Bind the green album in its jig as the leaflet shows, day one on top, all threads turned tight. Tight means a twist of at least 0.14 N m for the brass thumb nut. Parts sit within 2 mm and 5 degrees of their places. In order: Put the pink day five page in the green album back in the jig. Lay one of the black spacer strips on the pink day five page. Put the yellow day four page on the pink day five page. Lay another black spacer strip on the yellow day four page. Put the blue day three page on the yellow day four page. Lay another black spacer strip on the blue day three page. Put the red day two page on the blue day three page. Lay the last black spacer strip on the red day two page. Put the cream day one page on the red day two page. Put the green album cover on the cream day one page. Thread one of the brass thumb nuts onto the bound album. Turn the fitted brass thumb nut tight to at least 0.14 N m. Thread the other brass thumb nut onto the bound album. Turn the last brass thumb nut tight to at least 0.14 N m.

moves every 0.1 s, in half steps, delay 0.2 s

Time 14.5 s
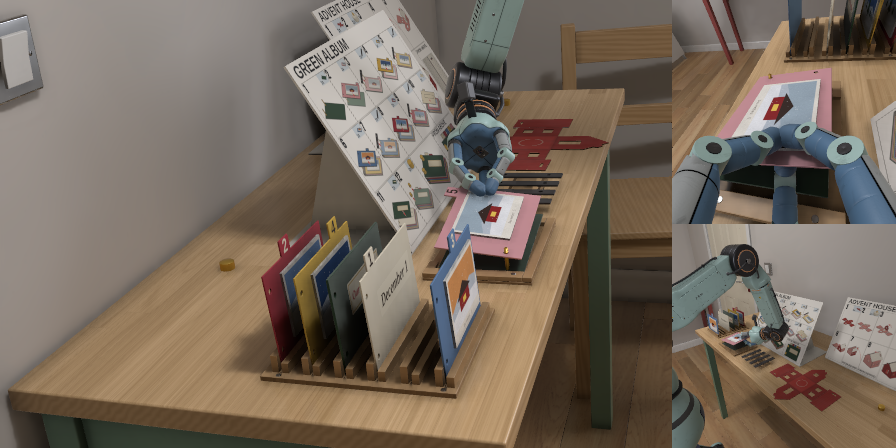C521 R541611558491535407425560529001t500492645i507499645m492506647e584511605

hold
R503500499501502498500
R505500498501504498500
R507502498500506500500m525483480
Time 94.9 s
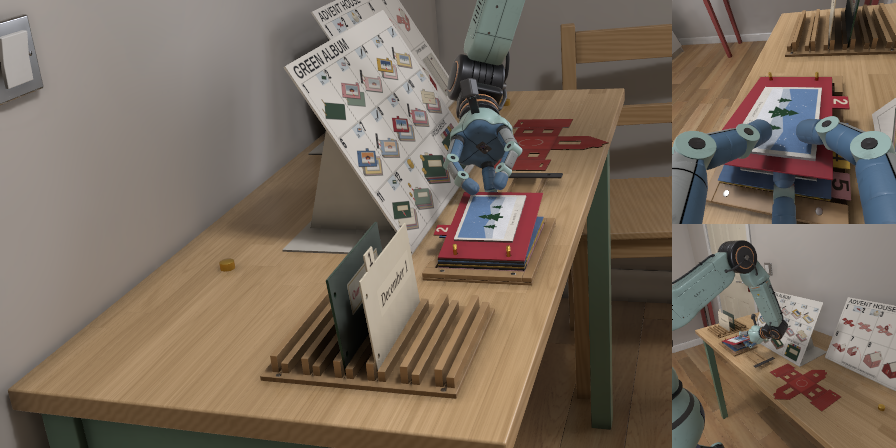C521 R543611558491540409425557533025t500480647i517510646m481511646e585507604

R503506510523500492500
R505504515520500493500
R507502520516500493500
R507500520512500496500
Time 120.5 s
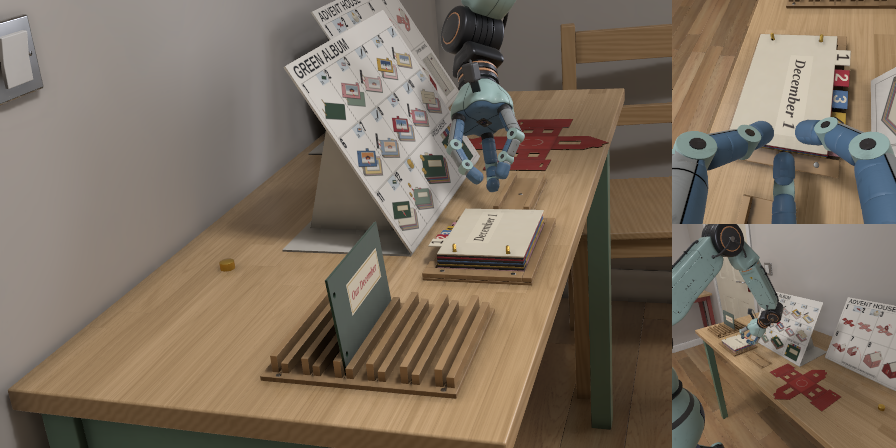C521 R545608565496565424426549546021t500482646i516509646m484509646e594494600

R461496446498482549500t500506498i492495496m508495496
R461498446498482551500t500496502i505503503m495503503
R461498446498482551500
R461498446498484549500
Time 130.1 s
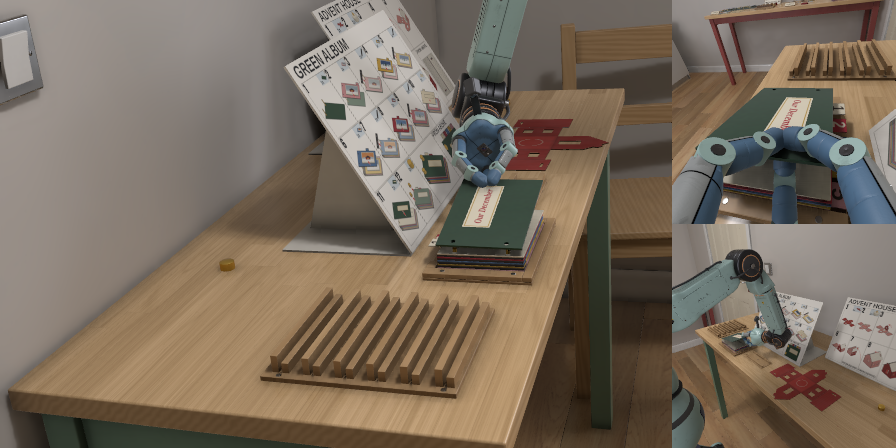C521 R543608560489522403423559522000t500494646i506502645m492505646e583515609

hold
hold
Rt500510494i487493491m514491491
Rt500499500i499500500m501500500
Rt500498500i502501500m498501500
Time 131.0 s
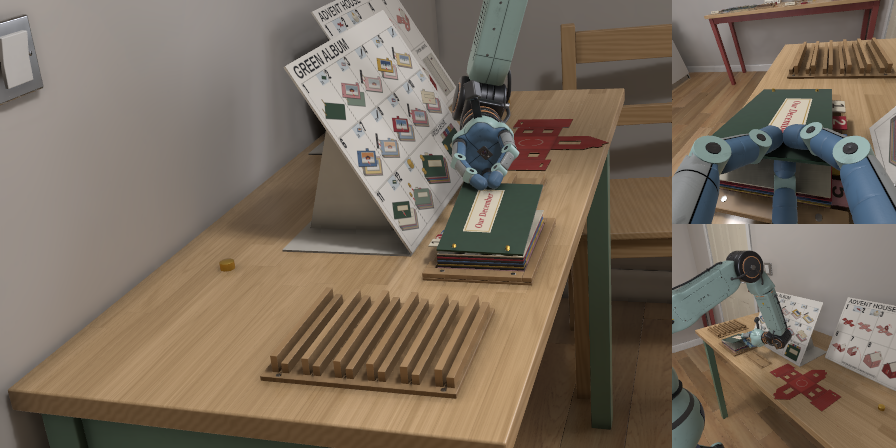C521 R543609560489522403423559522005t500490646i508503646m489507647e582515609

Rm497501500
Ri502502501
hold
Rm499500501
R500502500
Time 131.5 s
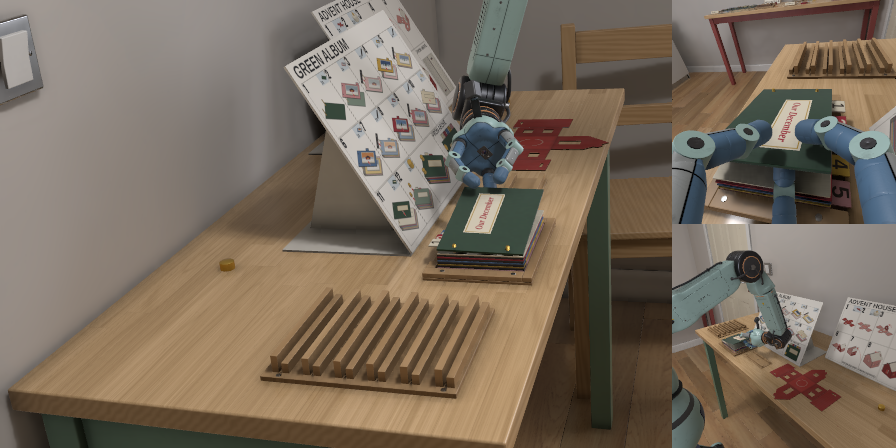C521 R543609560489522403423559522023t500481646i517509646m483510646e582515609

R500502500503498499500
R499500497509498499500m498500501
R500498496517500500500m498501501
R500498494524498499500
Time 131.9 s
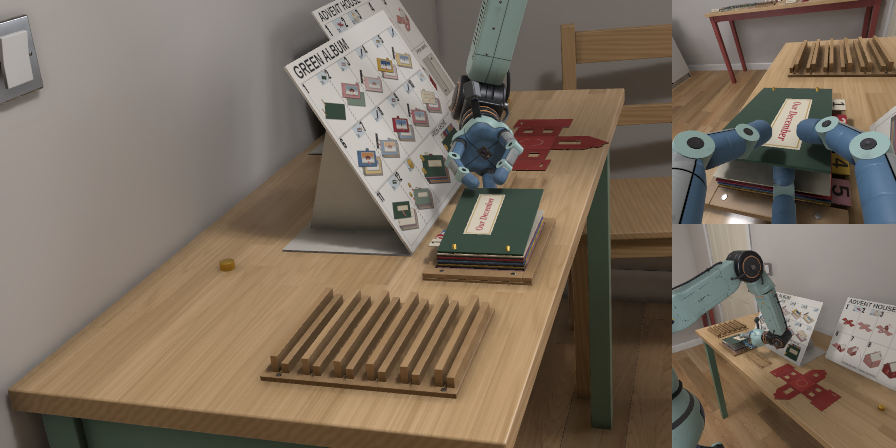C521 R543610560490524403423559523024t500481646i518510647m483510647e582515609

R498498493529498496500
R498502493532498495500m501500500
R499504497531500493500m501500499
R501504503527500491500
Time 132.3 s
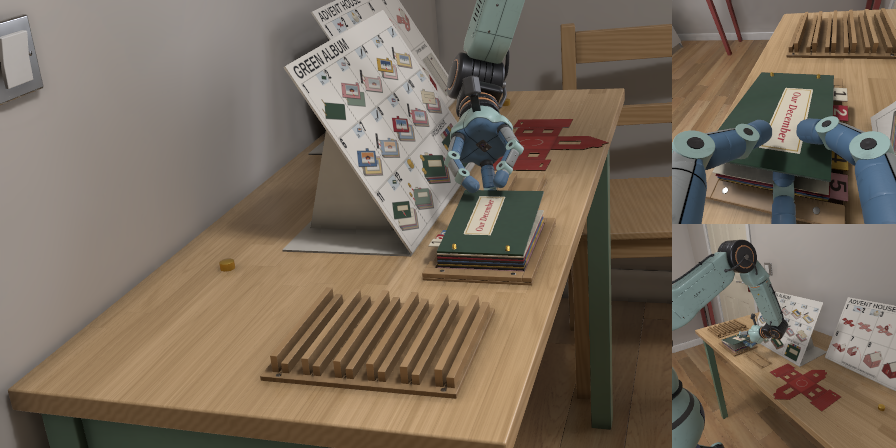C521 R543610559491542409423555533025t500481646i518510647m481511647e585507605

R503502510524500492500
R507502516520500493500
R507500520516500493500
R507500520510500495500
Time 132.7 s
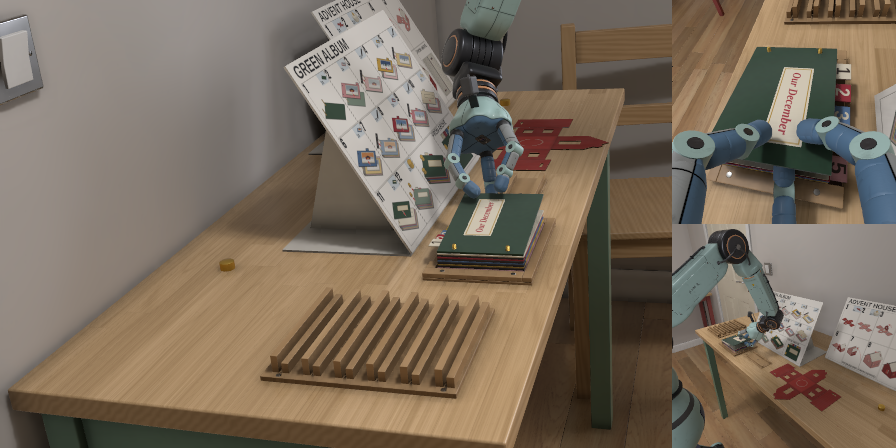C521 R543611560495559419426552543025t500481646i518510647m481511647e589500601

R505500515508500497500
Rm501499500
hold
hold
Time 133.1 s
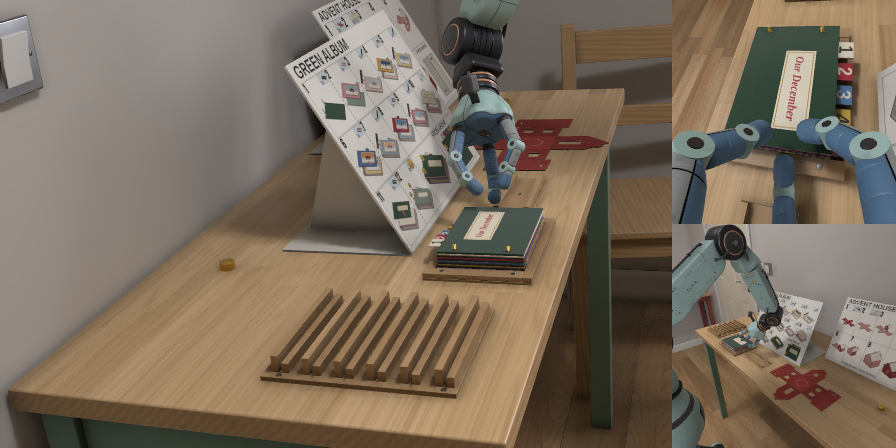C521 R545611564497565424428551547025t500481646i518510647m482511647e591497600

R504488512
R510474525502496501500
R512470530507490505500
R513474528512482509500
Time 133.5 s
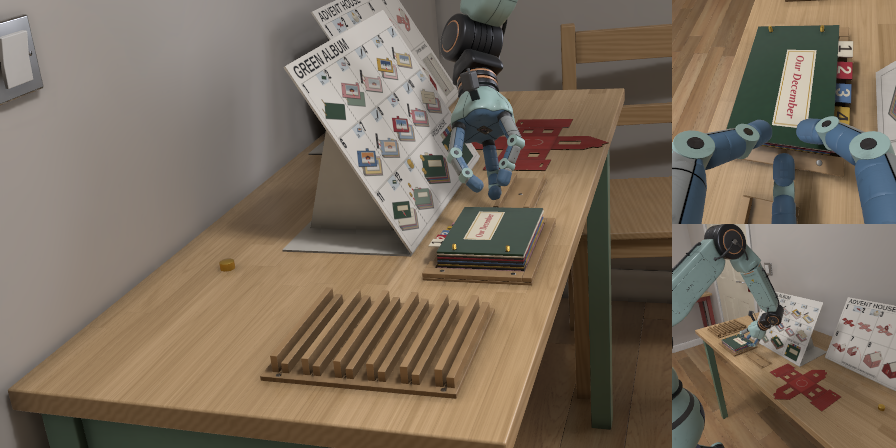C521 R545611565497565424428551547024t500481646i518510647m482510647e592496601

R510484523518468514500
R508492518523458518500
R507496516527456519500
R508498514529454520500
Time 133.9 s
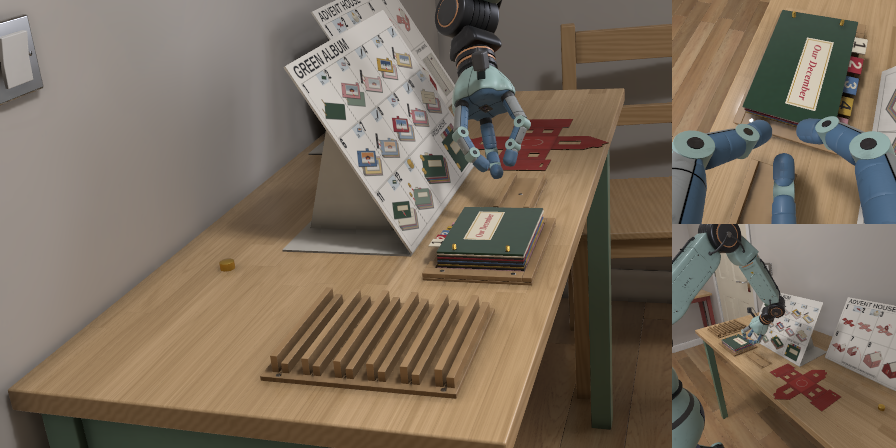C521 R548605572504573431416540537024t500481646i518510647m482510647e596491601

R508498512531452520500
R508498514529454520500
R509498514529454520500
R510498512529454520500
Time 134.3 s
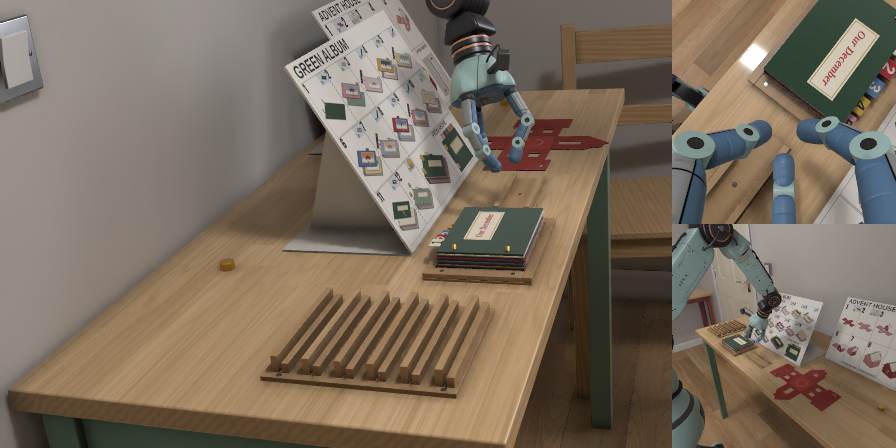C521 R550605575513587452403521512024t500481646i518510647m482510647e599487596

R510498512529454520500
R510500512529454520500
R512500513529454520500
R512498513529454520500
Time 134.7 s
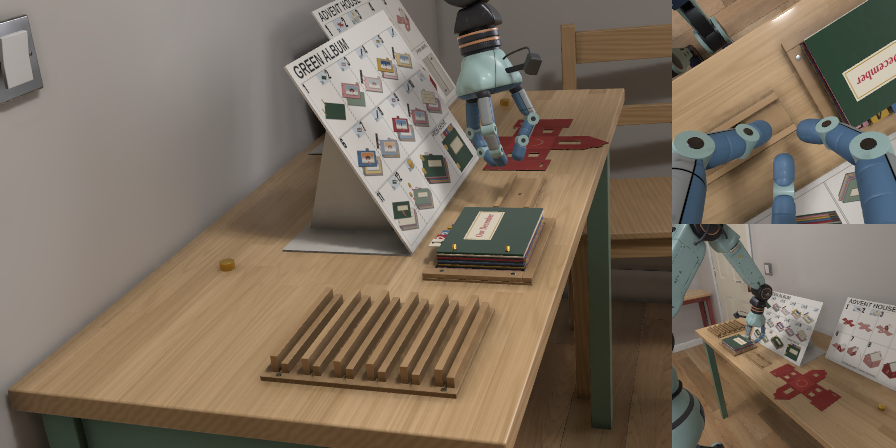C521 R552605579511596476402507480024t500481646i518510647m482510647e604482590

R509498510525460518500
R507500509518470514500
R504500506510484506500
hold
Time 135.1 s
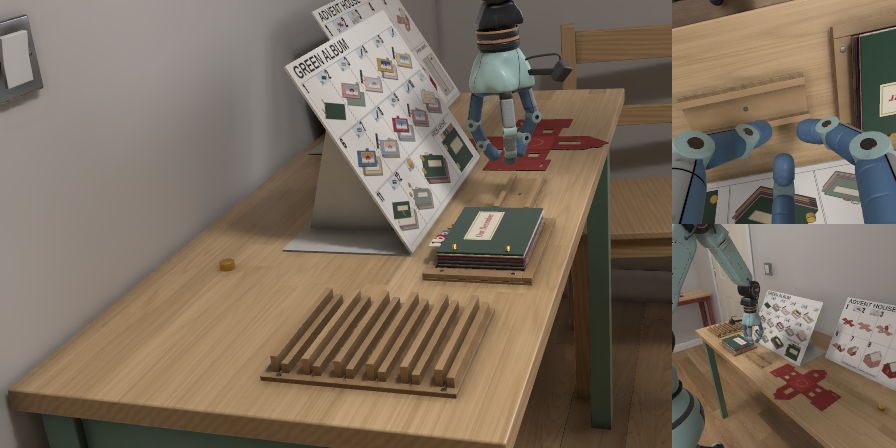C521 R554605582503600495412500453024t500481646i518510647m483510647e610477586

hold
R501500498500500500500t500499501
Rt500491504i507504503m492504503
R500500500t500472506i525514506m475514506
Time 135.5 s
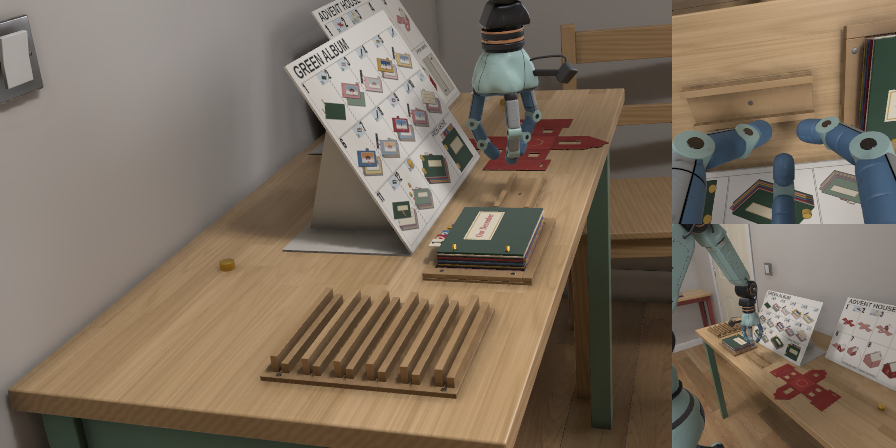C521 R554605583500600500415500447024t500481646i518510647m483510647e611476585

Rt500451503i542525503m458525503
Rt500451497i545526497m456526497
Rt500467495m468519494
Rt500482495
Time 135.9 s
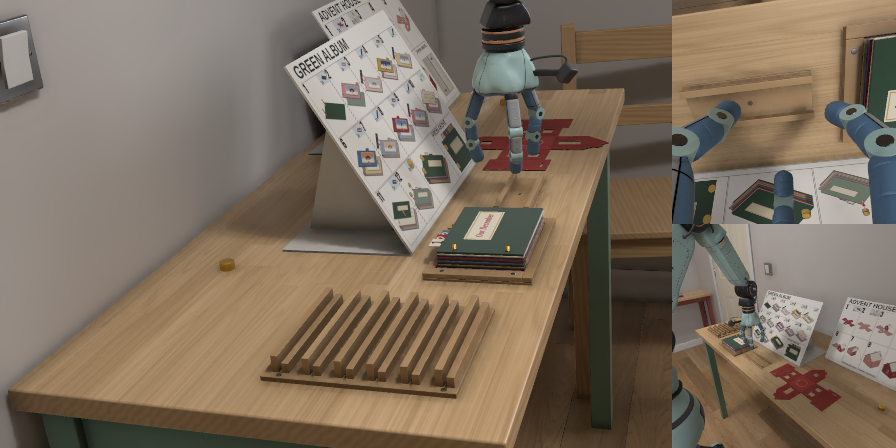C521 R554605583500600500415500447095t500443653i547527653m453527653e611476585

Ri506504497
Rm498501499
R500500504t500506500i496498499m505497500
R505502521500496500500t500513500i490494500m510494500
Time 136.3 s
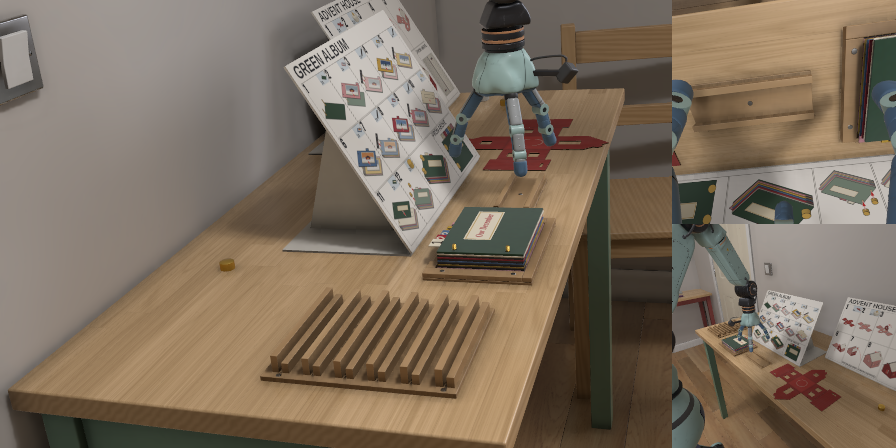C521 R554605583500600500415500447142t500418647i570540647m429541647e611476585

R509504542500490500500t500512500i490494500m510494500
R515506561500484500500t500509499i491494499m509495499
R518506571502482501500t500506499i491495499m509495499
R518506576502482501500t500505500i490494500m509495500
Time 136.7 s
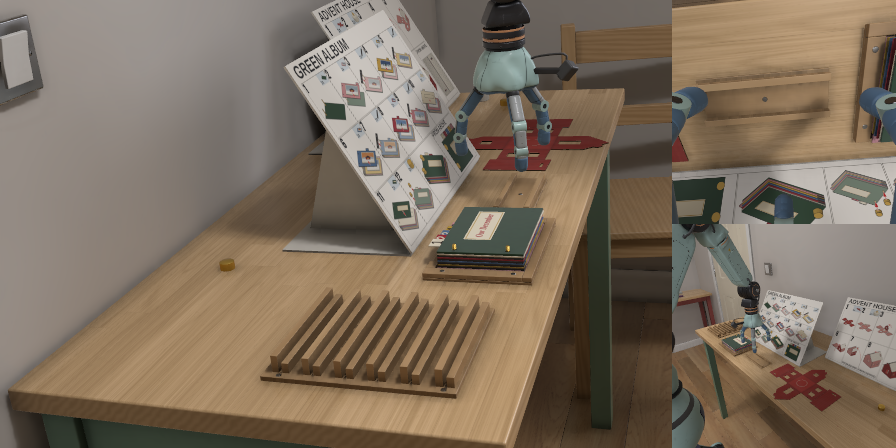C521 R556606589500600499418500442124t500430647i560535647m439535647e611476587

R517506577500482500500t500506500i489494500m510494500
R517506577501482498500t500507500i489494500m511494500
R517506577503482499500t500508500i489494500m510494500
R517506577502482501500t500508500i489494497m510494499
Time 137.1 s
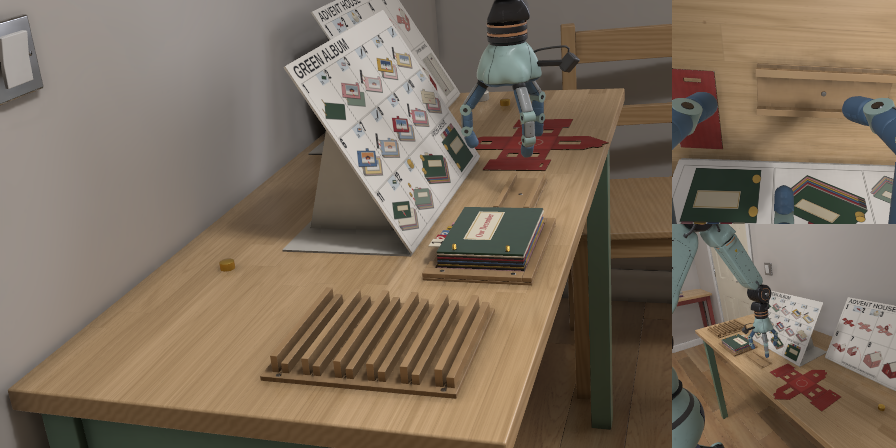C521 R560607606500600499427499432101t500437647i548528647m451528647e613476593

R517506577502482501500t500509500i490494493m510494494
R517506577503480499500t500509500i489494489m510494491
R517504577503480499500t500509500i489494489m512493488
R517504577500482500500t500512495i490494493m510494491
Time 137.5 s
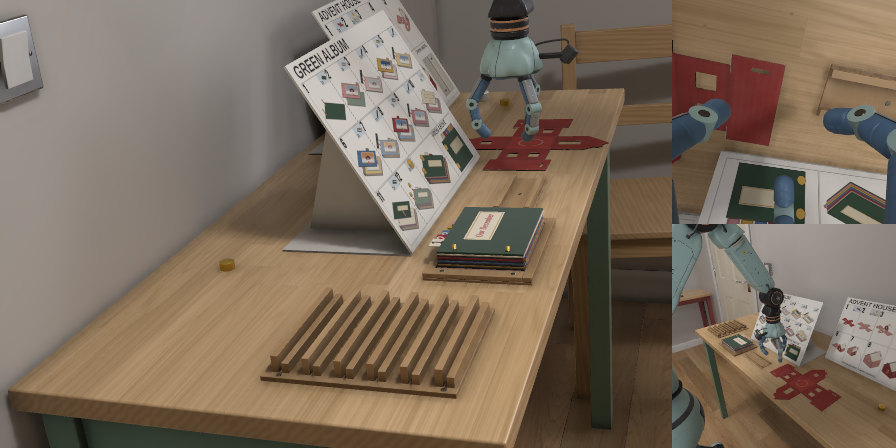C521 R563608620500600499436499423077t500446647i536521644m462522645e613477600

R518506576500482500500t500512491i492495497m510495495
R517506577503482499500t500511488i497498499m504498498
R518506576503482499500t500512490i497498499m504498499
R516506575502484501500t500510495
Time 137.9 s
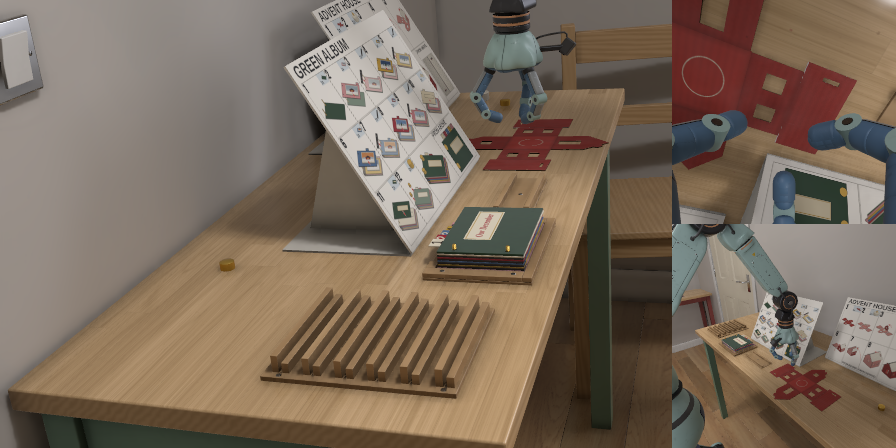C521 R567610639500600499449499414045t500462640i523513633m476514633e613479607

R514506574502486501500t500508498
R511508571500490500500t500501502
R506508567500492500500t500498501i492495496m508495496
R507508565503494499500t500502499i499500500m500499500
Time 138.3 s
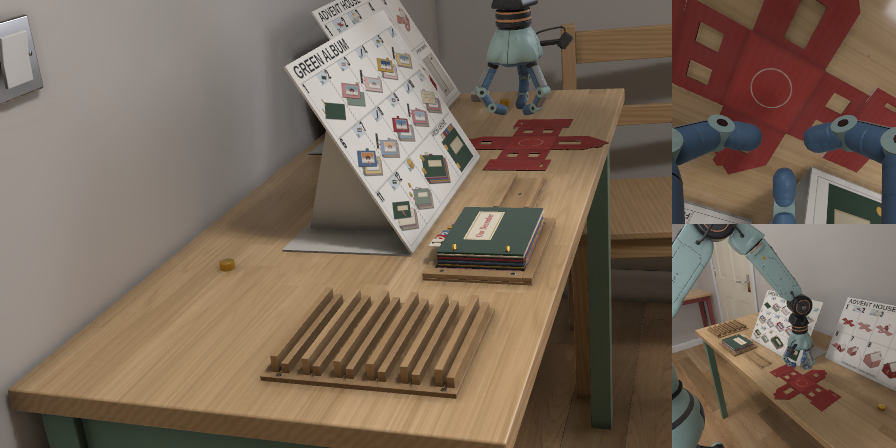C521 R571611656500600500460500409034t500474633i521512632m479513632e613483615

R507508565503496499500i501501501m499500501
R505506564500496500500
R505508564500496500500i502501501
R507508565502496501500
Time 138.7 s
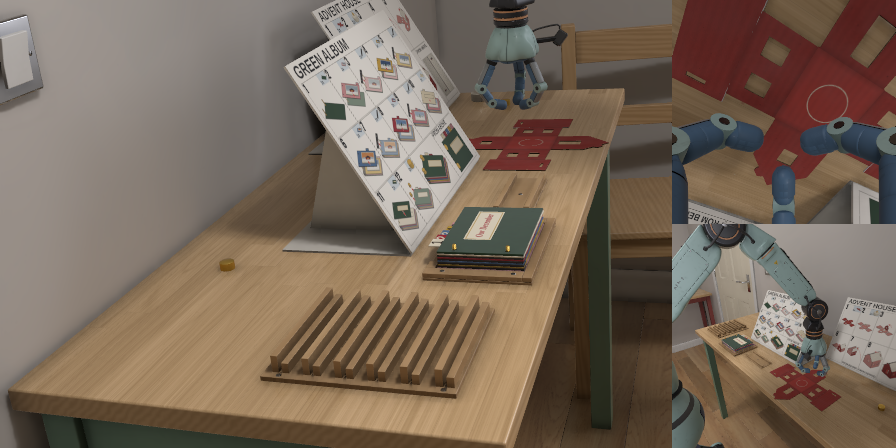C521 R572613670500600500464500407031t500475633i519512632m480511632e612488623

R507508565502494501500
R506506562
R505506564502496501500
R505508564502494501500
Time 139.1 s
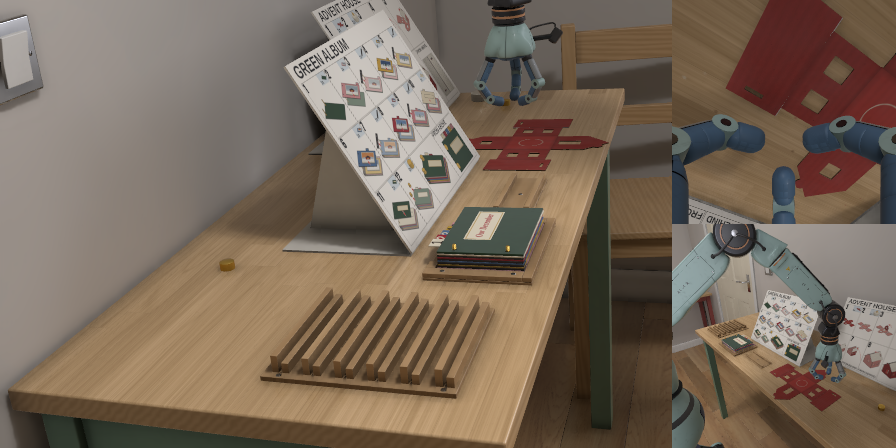C521 R573614684500600500467500406031t500476632i520512633m479512633e612493631

R507508565500494500500
R505508564500496500500
R505508564500496500500
R506508562502496501500
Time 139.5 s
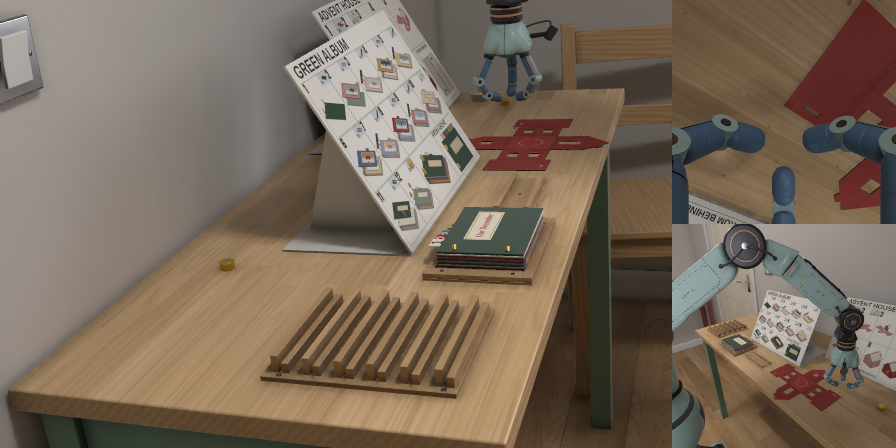C521 R575616698500600499471499404032t500476632i520512633m479512633e613500638

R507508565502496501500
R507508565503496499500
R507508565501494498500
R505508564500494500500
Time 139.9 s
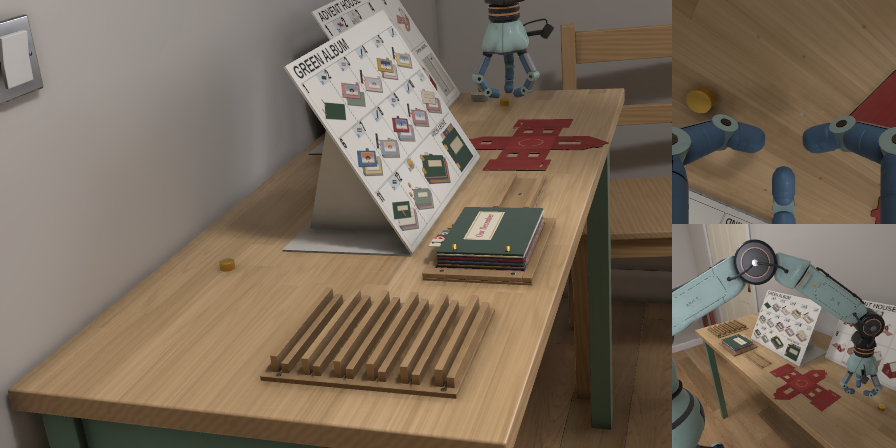C521 R576618712500600500474500404032t500476632i520512633m479512633e613510646

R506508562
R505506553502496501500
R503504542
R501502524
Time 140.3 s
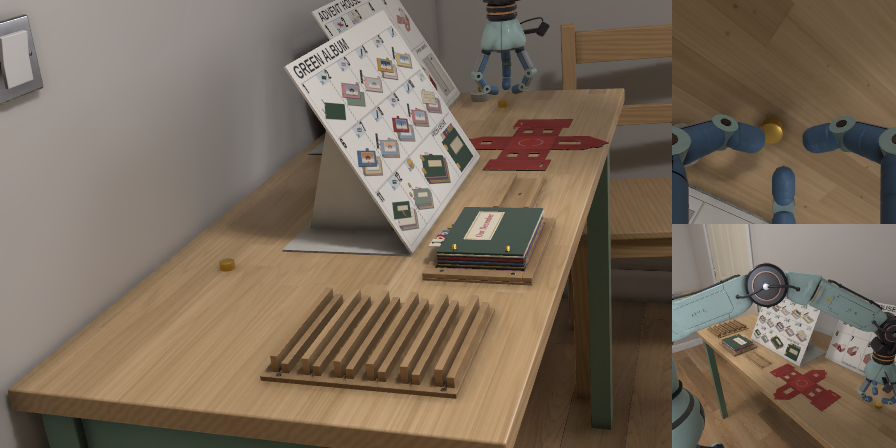C521 R577619726500600499477499403032t500476632i520512633m479512633e615522654

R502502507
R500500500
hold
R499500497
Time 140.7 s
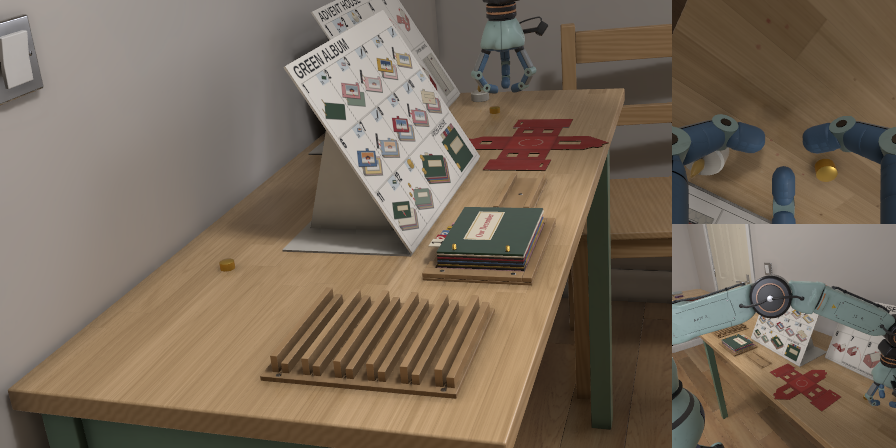C521 R578620730500600500478500402032t500476632i520512633m479512633e616529657

R491500486
R482500469
R474500456
R473500449
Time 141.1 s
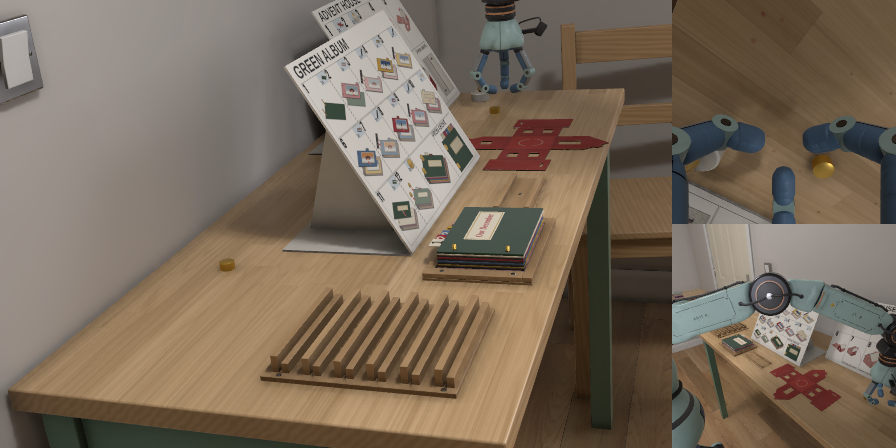C521 R576620728500600500478500402032t500476632i520512633m479512633e615527656

R475500454
R480500462
R489500479
hold
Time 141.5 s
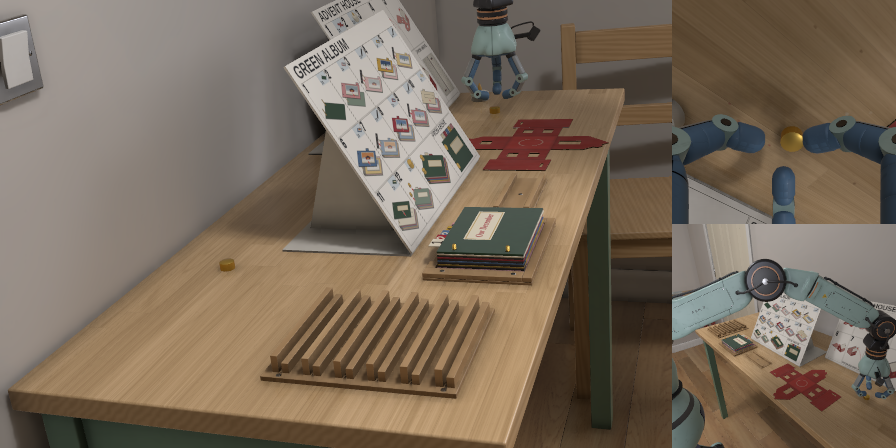C521 R571620719500600501478501402032t500476632i520512633m479512633e612520651

hold
hold
hold
R500510500
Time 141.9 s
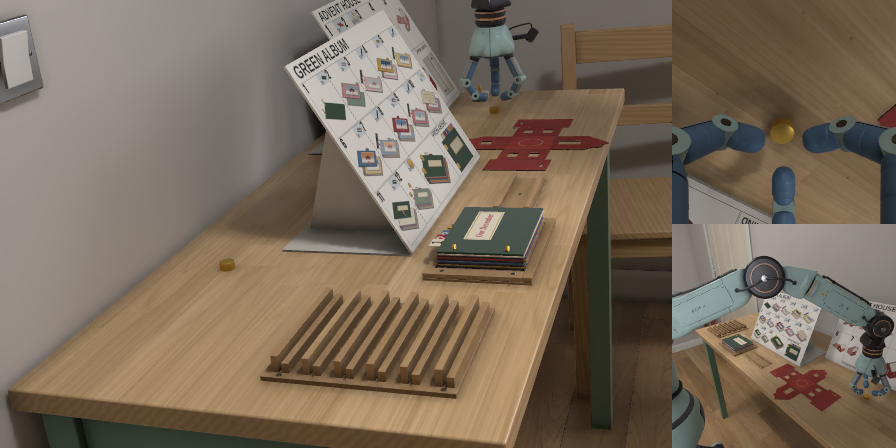C521 R570620716500600500478500402032t500476632i520512633m479512633e611518650

R499520502
R499524502
R499524502
R500520500
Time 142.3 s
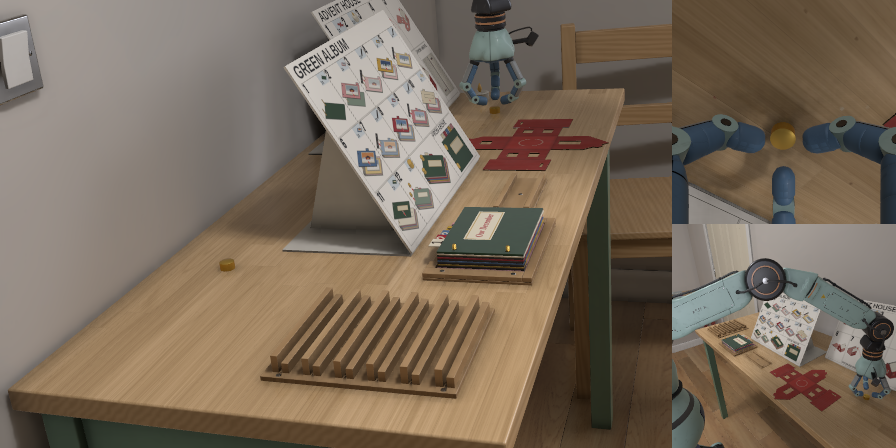C521 R570622717500600500478500402032t500476632i520512633m479512633e611520650

R500518500
hold
hold
Rt500505500i496497500m504498500
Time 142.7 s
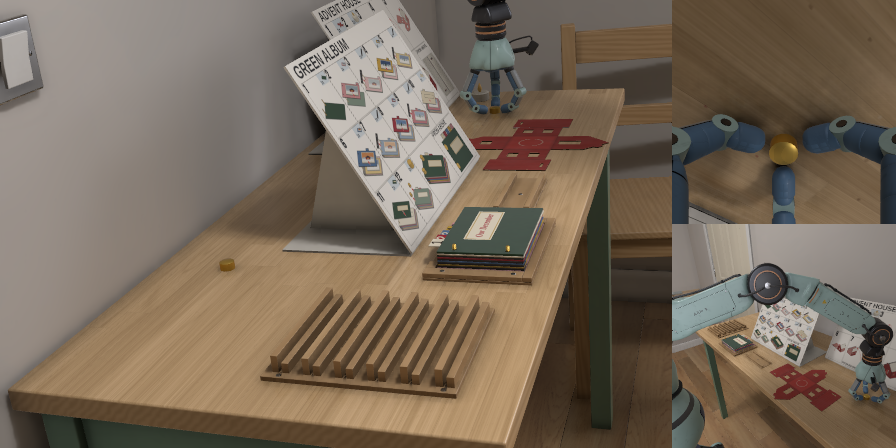C521 R570627717500600500478500402032t500476632i520512633m479512633e610523651

hold
Rt500505500i496497500m505498500
Rt500504500i496498500m505498500
Ri496498500m504497500
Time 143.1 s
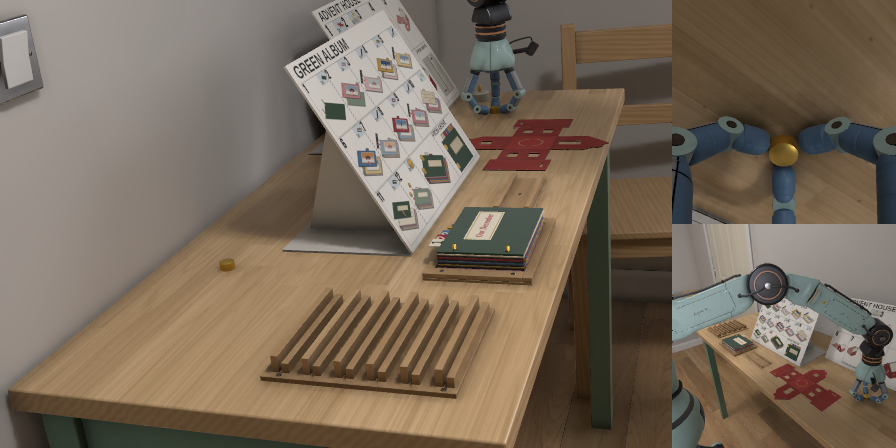C521 R570627717500600500478500402024t500480632i517510633m482510633e610523651

Rt500503500i496498500m504498500
Rt500500499i498499498m502498498
Rt500503497i494497495m506497495
Rt500506495i490495492m510494492
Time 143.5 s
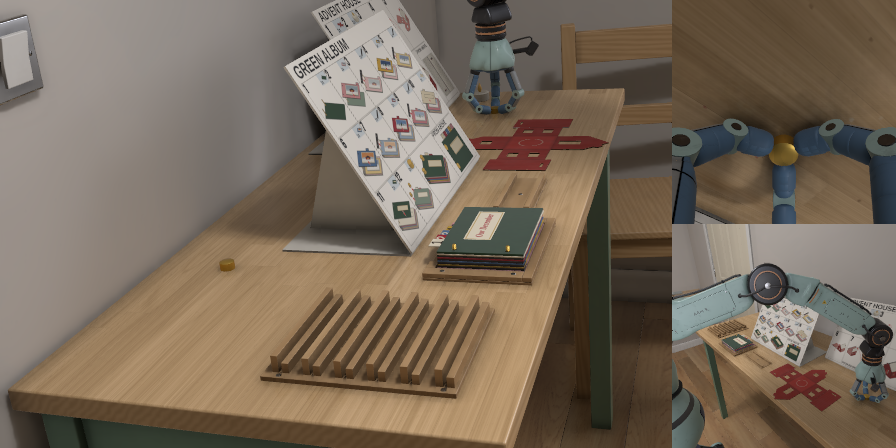C521 R570627717500600500478500402018t500483633i515508633m486508633e610523651

Rt500507495i490495493
Ri491495494
Rt500506497
hold
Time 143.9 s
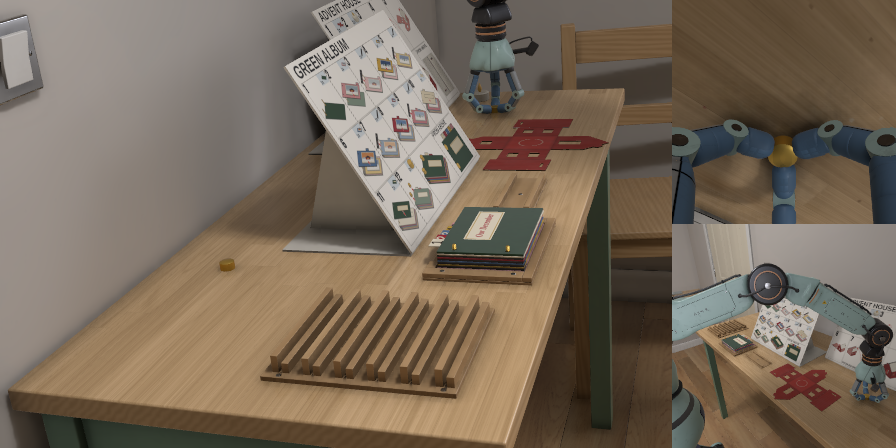C521 R570627717500600500478500402016t500483631i514508631m487508631e610523651

hold
R500490489500496500500
R501478475500492500500
R499470446500484500500
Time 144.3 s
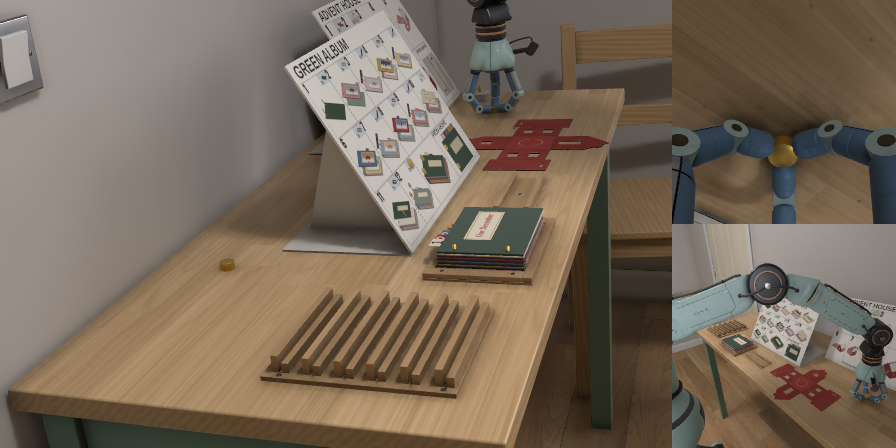C521 R570627717500600500478500402016t500483631i514508631m487508631e610523651

R499470418500476500500
R500472395500470500500
R502474383498466499500
R502476379498464499500
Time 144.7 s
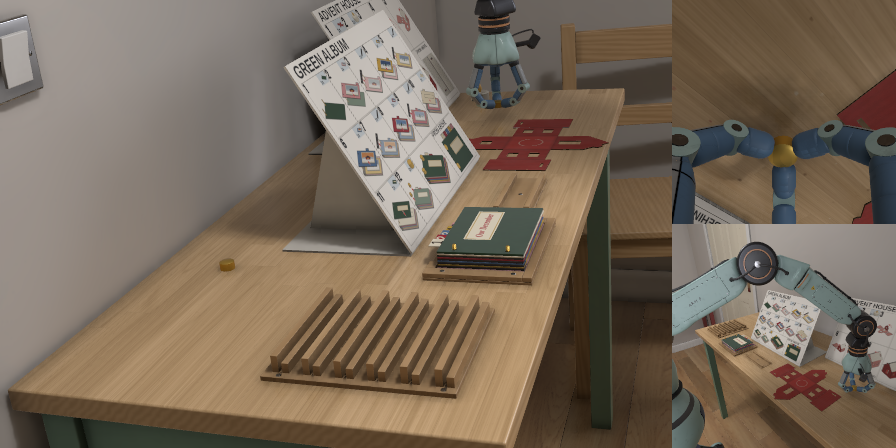C521 R570621703500600501493501400016t500483631i514508631m487508631e610511644

R499476380498466499500i492494495
R500476378498466499500
R500476378498464499500
R496480376498464499500
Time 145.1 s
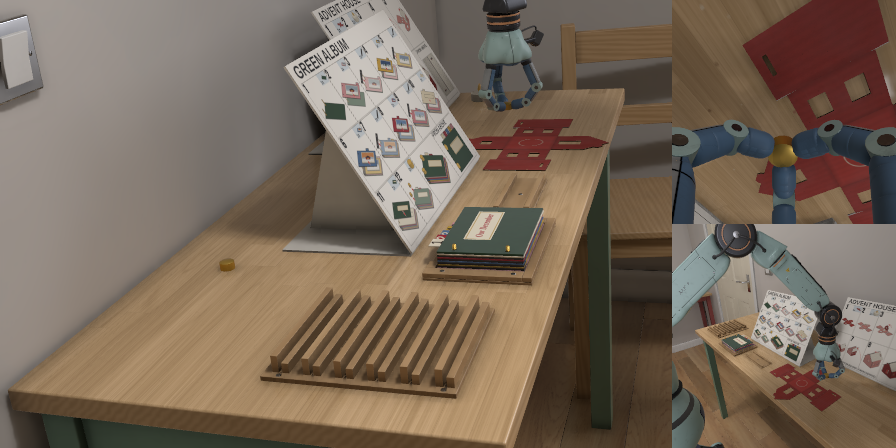C521 R570616680500600501515501401016t500483631i514508631m487508631e611494629

R492482377498464499500
R485488378498464499500
R480492379498464499500
R476496377498464499500
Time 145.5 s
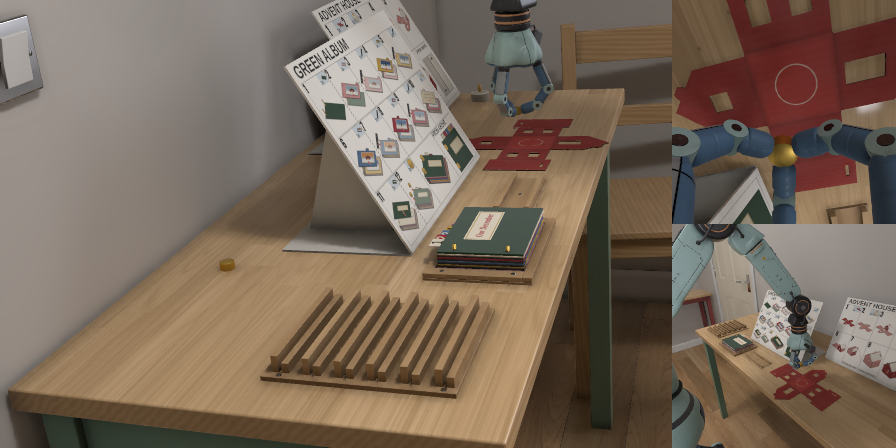C521 R569611650500600500545501411016t500483631i514507631m487508631e613483615

R474496379500464500500
R473498380500466500500
R474498379498466499500
R474498379498464499500
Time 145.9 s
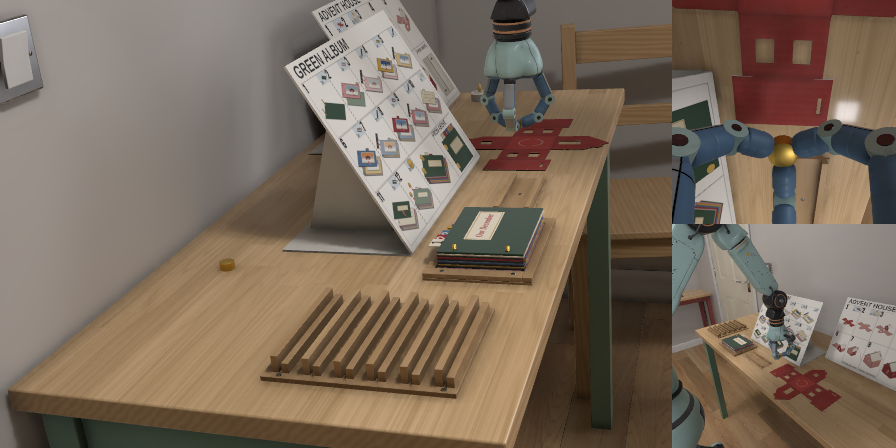C521 R564610623500600501567501426016t500483631i514507631m487508631e613478602

R472496378497464501500
R474496379497464501500
R474498379498464499500
R474498379498466499500
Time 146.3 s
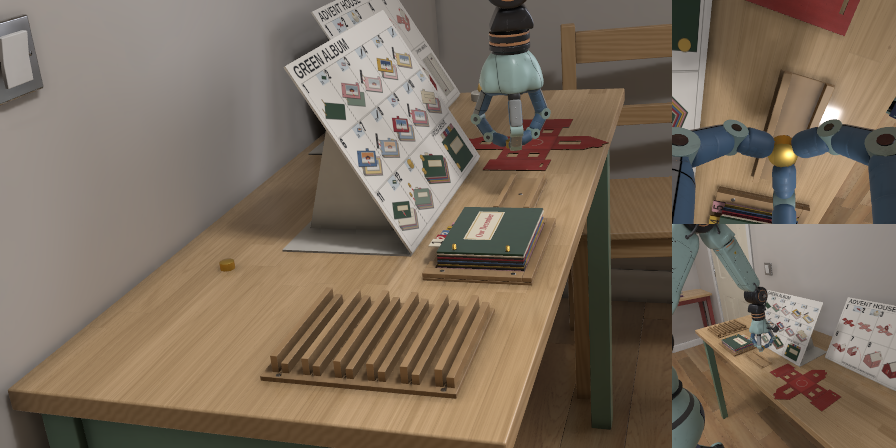C521 R559609596500600501585501447016t500483631i514507631m487508631e611477592

R472496378498466499500
R475496377498464499500m508494495
R474498379497464501500
R472498378497464501500
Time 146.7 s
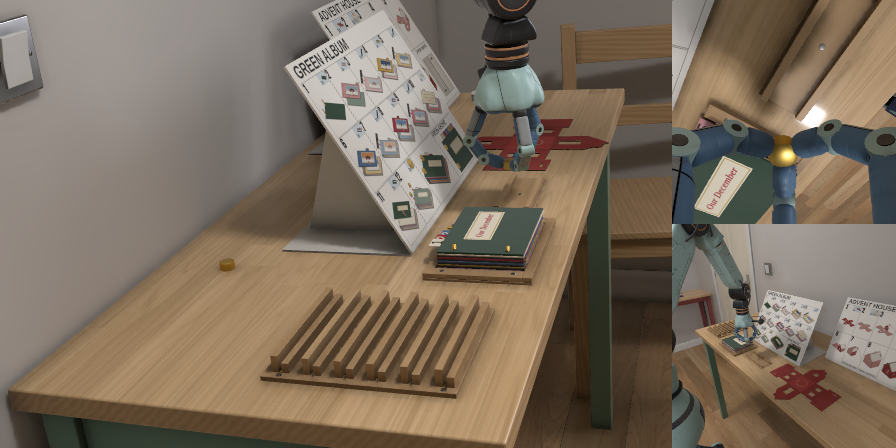C521 R554609573500600501595500468016t500483631i514507631m487508631e608478581

R472498382498464499500
R476500390498464499500
R479502400497462501500
R482506414497460501500
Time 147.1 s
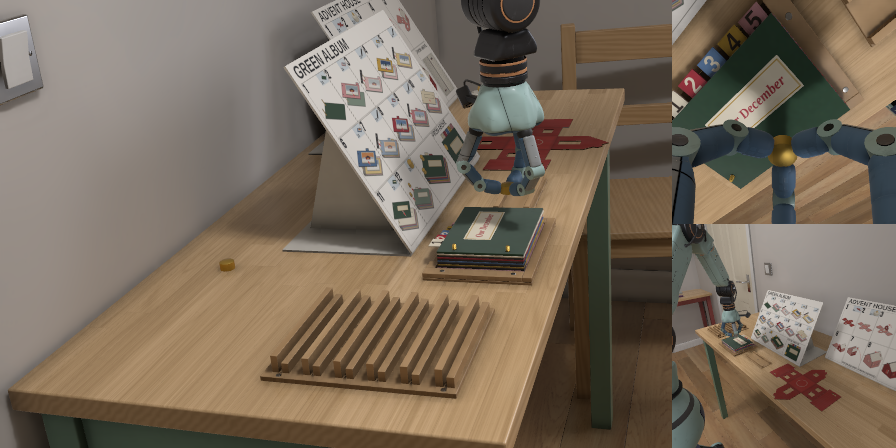C521 R548608544501600501600499499016t500483632i514507632m487507632e604482569

R486508430500458500500
R488508448500462500500
R492508460497470501500
R495504479497484501500
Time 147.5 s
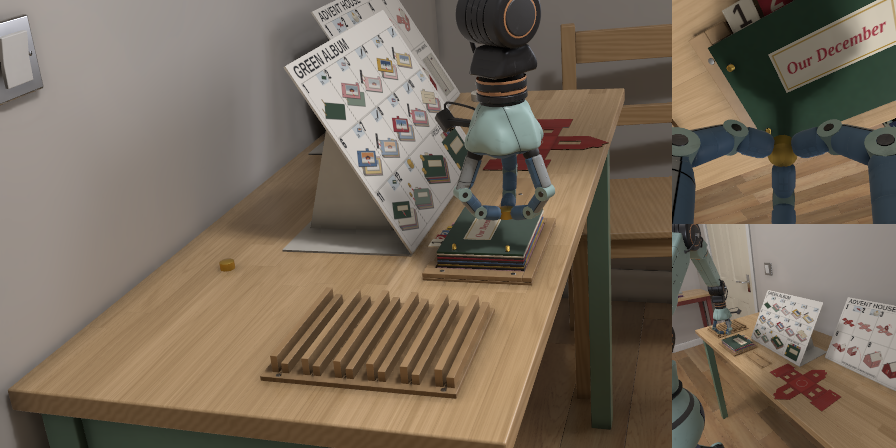C521 R544610526500600501596499529016t500483632i514507632m487507632e600488560

R498502493
R500500500
R499500502500500500500
R499500502
R501506503
